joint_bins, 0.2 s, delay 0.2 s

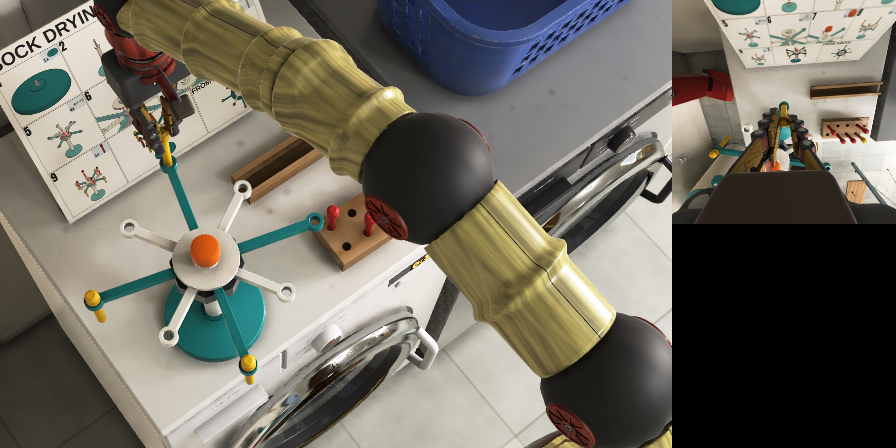R joints 6 42 20 53 0 65 10, 794 -73 309, -1 0 -100, -26 -96 0, 16. Torso joints 411. Base. Camera 253 343 1496, 22 -35 -91, -78 -62 5

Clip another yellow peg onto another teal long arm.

128 128 128 128 128 128 128 23 128 128 128 128
